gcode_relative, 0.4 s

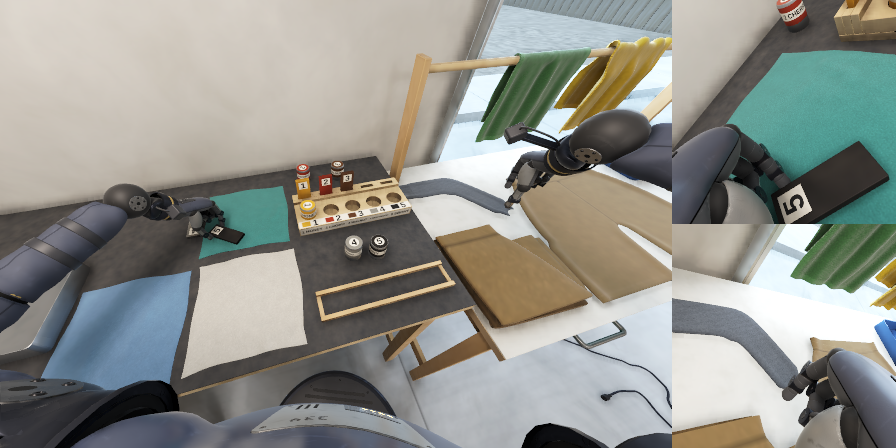R 560 -370 1033, 0 1 -100, 94 -35 0, 38, tips 15 10 124, 15 83 126, 6 44 74, -10 40 66, -22 39 60. L 512 396 875, -4 -13 -99, -96 28 0, 23, tips 15 -18 124, 15 -69 125, 6 -43 68, -10 -40 60, -21 -40 54. Base. Head 5 50. Camera 126 6 1392, 64 6 -76, 9 -100 0

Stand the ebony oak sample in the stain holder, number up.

T1 G91 G1 X0.0 Y0.0 Z0.0 A0.0 B0.0 C0.0 S38.2
T2 G91 G1 X-0.5 Y-0.9 Z12.9 A0.0 B0.0 C0.0 S8.2
T2 M100 (middle) 0.1 -1.0 -1.9
T2 M100 (ring) 0.1 -1.0 -1.0
T2 M100 (little) -0.6 -0.8 -1.4
